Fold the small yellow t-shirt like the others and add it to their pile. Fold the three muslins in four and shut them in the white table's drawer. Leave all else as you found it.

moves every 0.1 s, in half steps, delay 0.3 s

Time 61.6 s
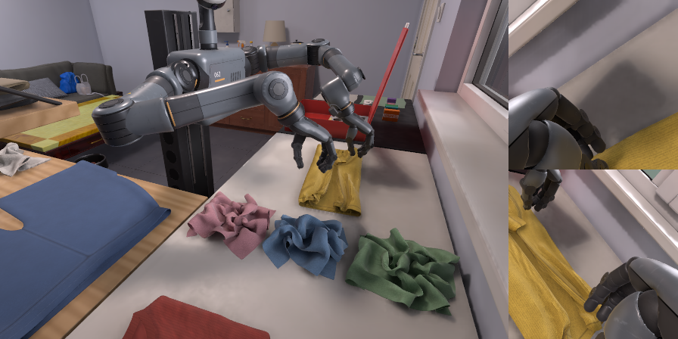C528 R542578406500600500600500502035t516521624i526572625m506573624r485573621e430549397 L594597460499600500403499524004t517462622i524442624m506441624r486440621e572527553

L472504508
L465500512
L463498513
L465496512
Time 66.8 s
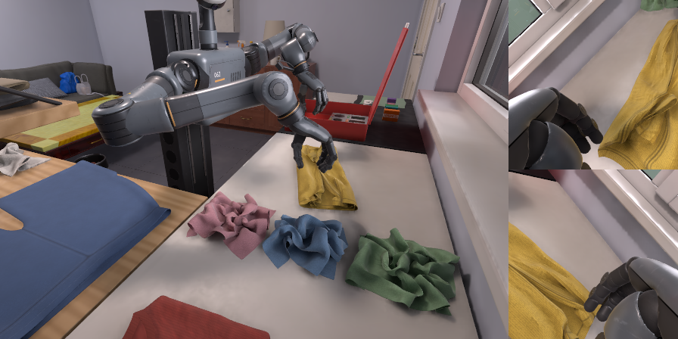C528 R542578406500600500600500502035t516521624i526572625m506573624r485573621e430549397 L561570506500600500419500559030t516476623i526430625m506430624r485429621e550512610

L504498514
hold
hold
hold
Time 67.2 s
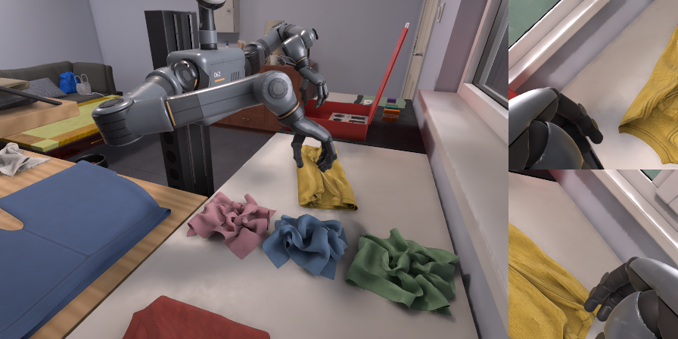C528 R542578406500600500600500502035t516521624i526572625m506573624r485573621e430549397 L563568517500600500417500556030t516476623i526430625m506430624r485429621e538512619

hold
L494514471495502491500t500498500i500501500r500501500
L488528444491506485500t501493499i500504499m500502499r500502500
L487526447492506486500t500498500i500501500m500501500e557516463
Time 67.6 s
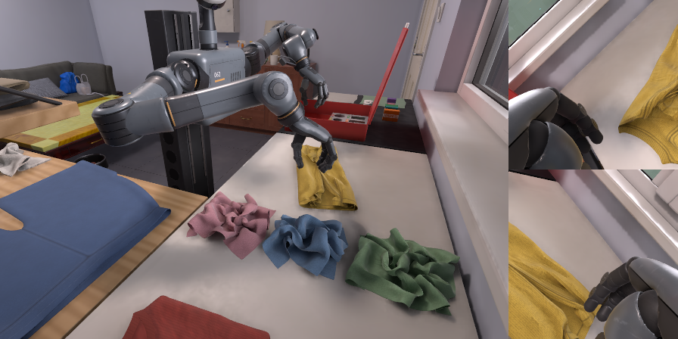C528 R542578406500600500600500502035t516521624i526572625m506573624r485573621e430549397 L563568516500600500417500556030t516476623i526430625m506430624r485429621e539512619

L490516464493504492500t501491498i500505499m500503499e546540475
L492512475494504494500t500502501i500500501m500501501e542566484
L490512476493504492500t500496500i500502500m500501500e543592479
L492512475493504492500t500505501i500498500e541626475
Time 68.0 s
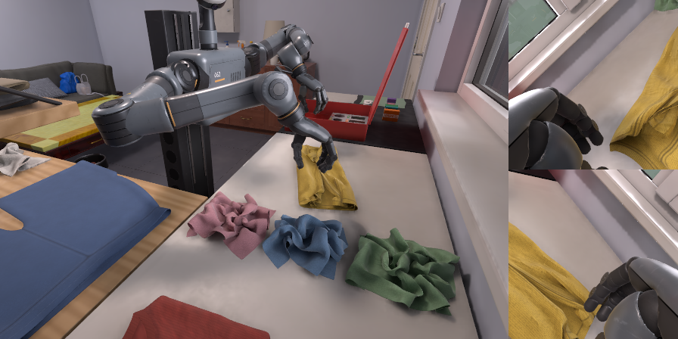C528 R542578405500600500600500502035t516521624i526572625m506573624r485573621e430549397 L561573506509599494420510559023t517472623i525432624m506431624r485431621e550516612

L497512472493502492500t500502501i500501500m500501500r500502500e531650470
L500508481495498496500i500500501e517608474
Lr500501500e506542487
L499500498499500498500
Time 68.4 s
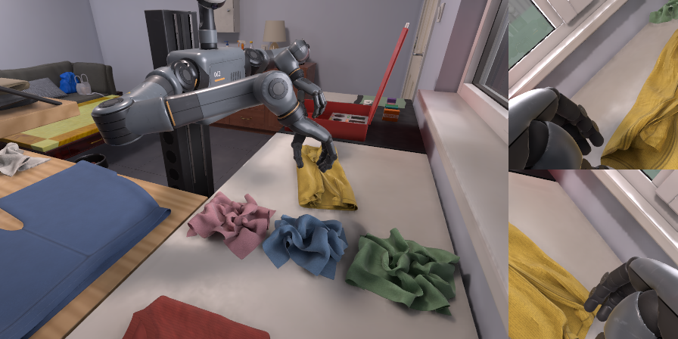C528 R542578406500600500600500502035t516521624i526572625m506573624r485573621e430548397 L560576500513599489422517560023t517472623i525433624m506432624r486432621e558542606

L500500500
Li500500499
hold
L498506480499502498500t500498499i500502499r500503500
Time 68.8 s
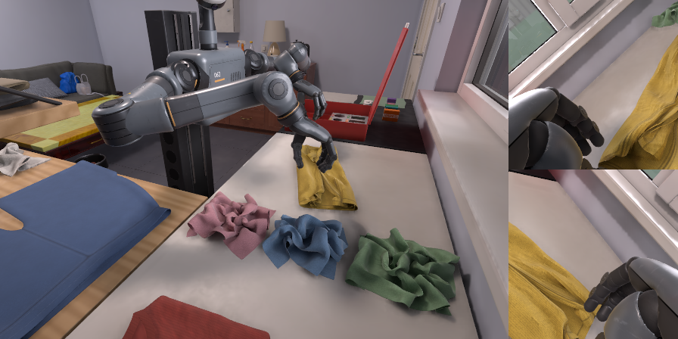C528 R542578406500600500600500502035t516521624i526572625m506573624r485573621e430549397 L560576499514598488422519559024t517473624i525433625m506433624r486433621e559547605

L494516448498504497500t500492498i500506499m500502499
L493522422498506497500t500498500i500501500m500502500
L493526415498506497500t500496499i500501500m500501500
L491528431495504491500t501487496i500505498m500504499
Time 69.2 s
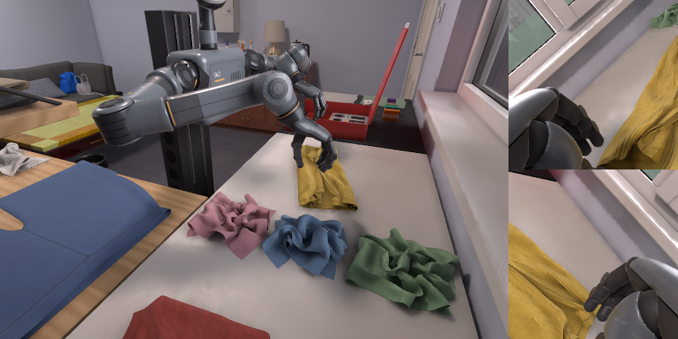C528 R542578406500600500600500502035t516521624i526572625m506573624r485573621e430549397 L560578494515598487423520560020t517470623i525436624m506433624r486435621e562551599

L489532458489504486500t500499500i500499500m500500501e500534469
L487536478485506483500t501494499i500503500m500502500
L487538482485506483500t499509503i500497502m500500501
L491532485487504487500i500498501
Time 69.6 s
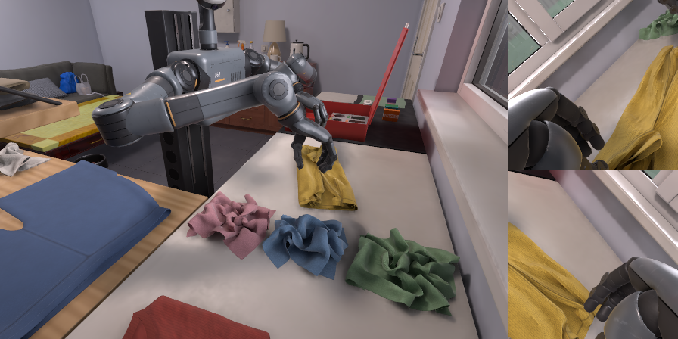C528 R542578405500600500600500502035t516521624i526572625m506573624r485573621e430549397 L558584479521596483427527562007t517462621i525439623m506436624r486436621e566559584

L498526489490502492500
L503522493495500496500t500503500e503496501
L504520495496500498500e517458490
L507516496498500497500e520450490
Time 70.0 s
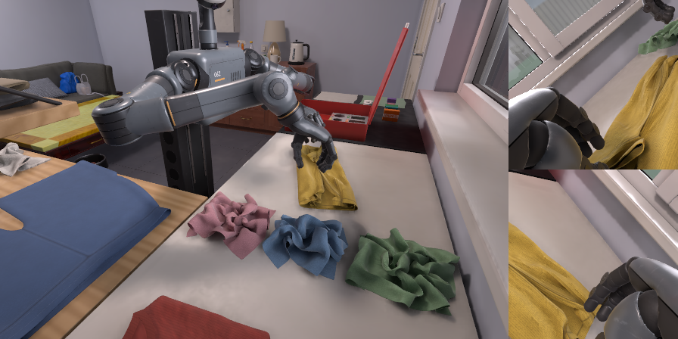C528 R542578406500600500600500502035t516521624i526572625m506573624r485573621e430548397 L557591475530592474432540562017t517469624i525436625m506436625r486436621e564564585

Le509472492
hold
hold
hold
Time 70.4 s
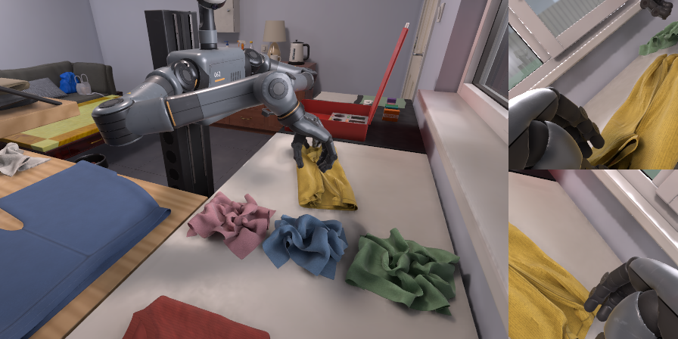C528 R542578406500600500600500502035t516521624i526572625m506573624r485573621e430549397 L558595474532591472433542561018t517470623i525436625m506436625r486436621e567557583

L496502493e507490489
L493504488e512480477
L491504485e513480471
L492506486e511480472
L497512488e512472474
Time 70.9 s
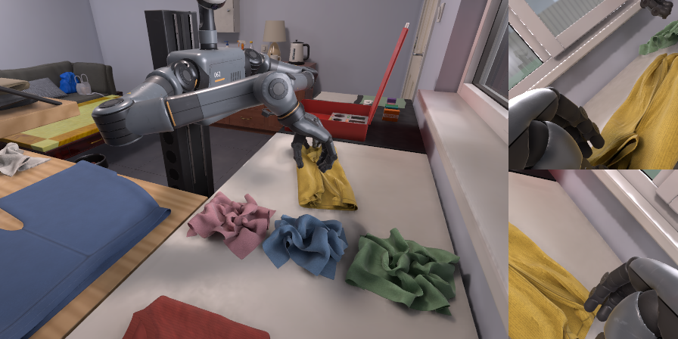C528 R542578406500600500600500502035t516521624i526572625m506573624r485573621e430549397 L557595473532591472433542561018t517470623i525436625m506436625r486436621e569554581

L504518491e513464478
L506520494e512456477
L507518496e510456478
L505510497e505474485
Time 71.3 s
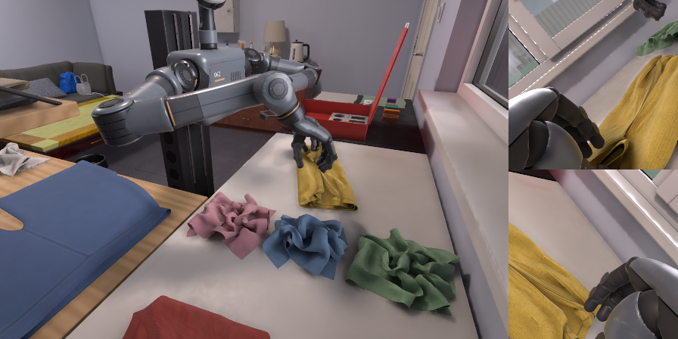C528 R542578406500600500600500502035t516521624i526572625m506573624r485573621e430549397 L556597470532591472433542561018t517470623i525436625m506436625r486436621e571549575

Le500492493
hold
Lt500498500i500502500m500502500r500502500
Lt501491498i500505499m500503499r501506500
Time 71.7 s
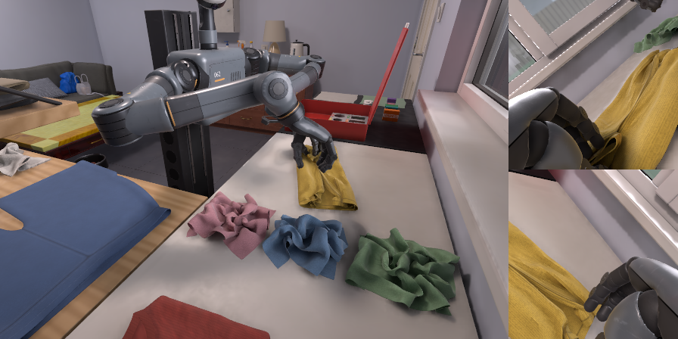C528 R542578406500600500600500502035t516521624i526572625m506573624r485573621e430549397 L558600469532591472433542561018t517470623i525436625m506436625r486436621e572543571

Lt502481494i499510497m500506498
Lt503476491i499513495m500507497r500505500
Lt502481492i499511496m500507498
Lt503481491i499513495m500506498r500502500
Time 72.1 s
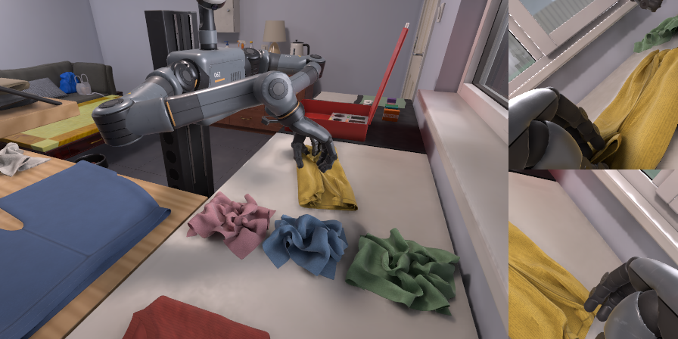C528 R542578406500600500600500502035t516521624i526572625m506573624r485573621e430549397 L558600469532591472433542561005t518462621i525441623m506439624r486440621e572543571

Lt503480490i499515494m500506498r500502500
Lt504478488i499517493m500507497r500502500
Lt504477488r500502500
Li499518493m500507497r500502500
Lm500508497
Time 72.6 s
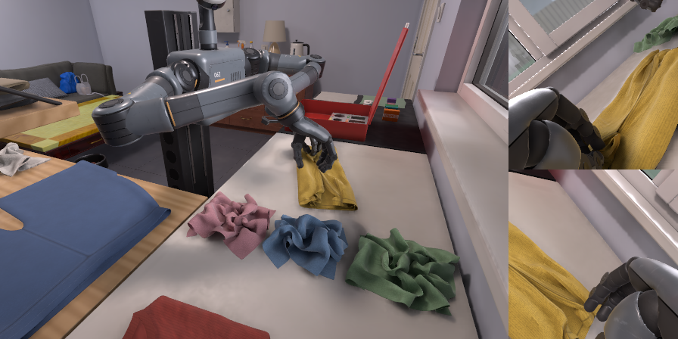C528 R542578406500600500600500502035t516521624i526572625m506573624r485573621e430549397 L558600469532591472433542561000t517454619i525442623m506444623r487445621e572543571

Lt504477488i498519492r500502500
Lm500509497
Lt505476487i498519491r500502500
Lm500509496
Li498520491
Lm500509496
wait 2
L507486496503496505500
L513472490505492509500t505476487
L516466488505490509500
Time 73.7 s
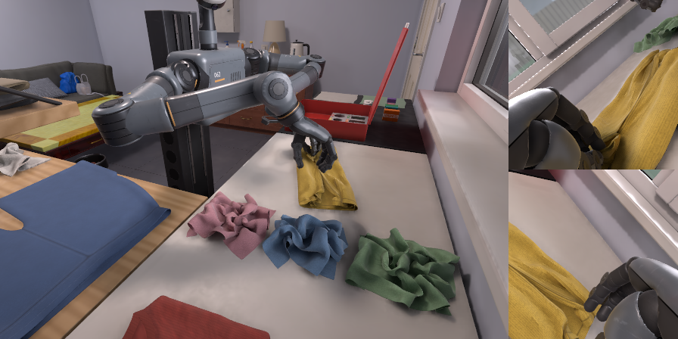C528 R542578406500600500600500502035t516521624i526572625m506573624r485573621e430549397 L558600469532591472433542561000t517454620i524442624m506445624r487448621e572543571

L516468488508490509500
L522470489508490509500
L525472492506488510500
L525472492506486510500m500510496
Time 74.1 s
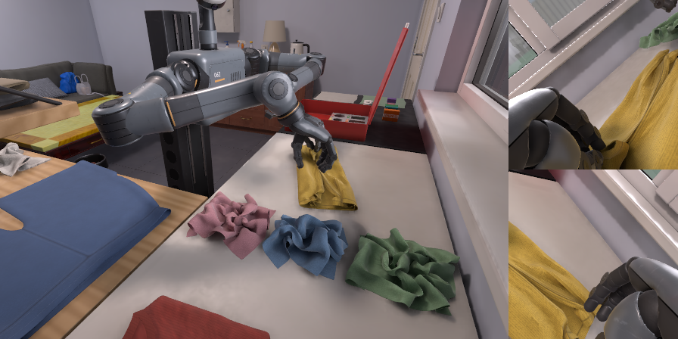C528 R542578406500600500600500502035t516521624i526572625m506573624r485573621e430549397 L561594467527594479426535557000t517454620i524442624m506444624r487448621e573539569

L527472491506486510500
L527472491506488510500r500501500
L527474491506486510500i498521491
L533478489507482512500t505475486
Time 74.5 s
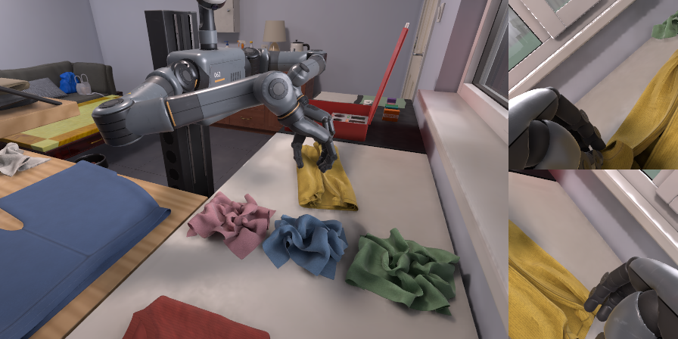C528 R542578406500600500600500502035t516521624i526572625m506573624r485573621e430549397 L566588466521597486418526551000t517454620i524442624m506445624r487448621e573536566

L539480488507480512500
L539484488507478515500
L539484488507478515500
L541486487504480511500
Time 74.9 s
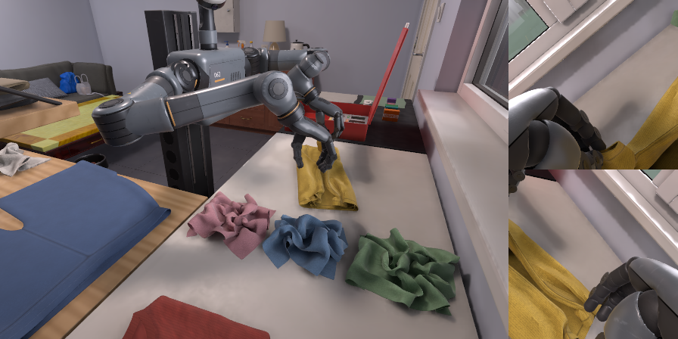C528 R542578406500600500600500502035t516521624i526572625m506573624r485573621e430549397 L573583464514599493410516541000t516454620i524443624m506445624r487449621e573534562

L541488487503482510500
L538490486503484510500
L535492488503486510500
L522494494501492506500m500510495
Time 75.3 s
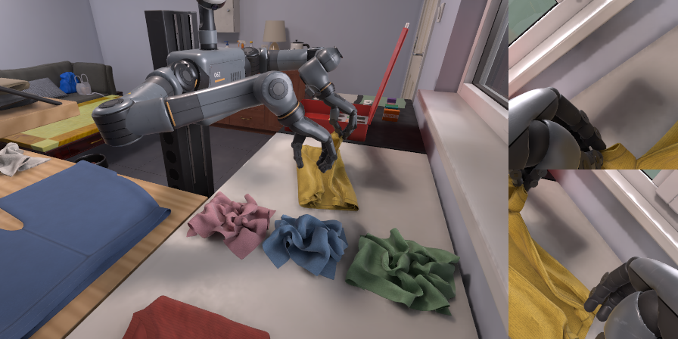C528 R542578406500600500600500502035t516521624i526572625m506573624r485573621e430549397 L581580461505600498404505527000t516454620i524443624m506445624r487449621e573533557

L508498498
hold
hold
hold
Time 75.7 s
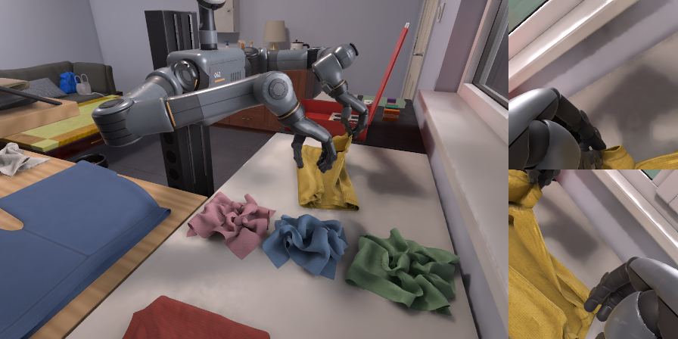C528 R542578406500600500600500502035t516521624i526572625m506573624r485573621e430549397 L586578459500600500402500521000t516454620i524443624m506445624r487449621e573533554

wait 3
L516500500500498504500
L532502499501498506500r500501500
L538504501502500508500
L538506501502500508500
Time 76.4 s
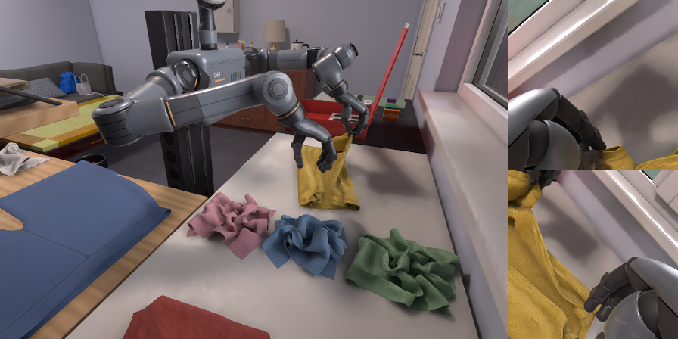C528 R542578406500600500600500502035t516521624i526572625m506573624r485573621e430549397 L587579459499600500402500521000t516454620i524443625m506445624r487449621e573533554

L536510497501500509500
L535516495501500509500
L535518495502500508500
L533518497502500508500
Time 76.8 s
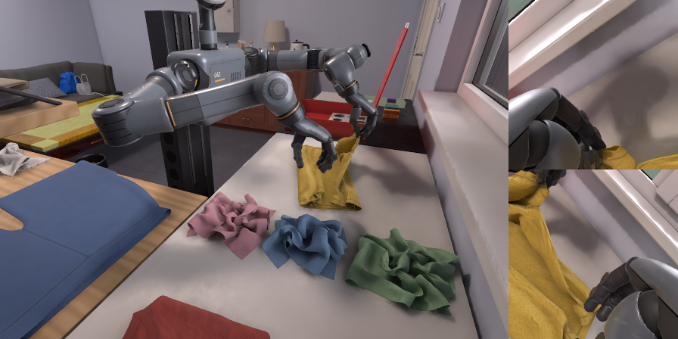C528 R542578406500600500600500502035t516521624i526572625m506573624r485573621e430549397 L595580459493600501402493520000t516453620i524443625m506445624r487450621e573534553

L521512499
hold
hold
hold
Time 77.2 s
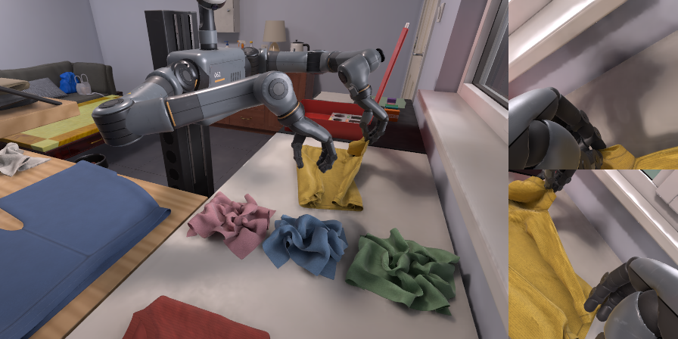C528 R542578406500600500600500502035t516521624i526572625m506573624r485573621e430549397 L602583458487599503403486520000t516453620i524443625m506445624r487450621e572536551

hold
Li498521490
hold
hold
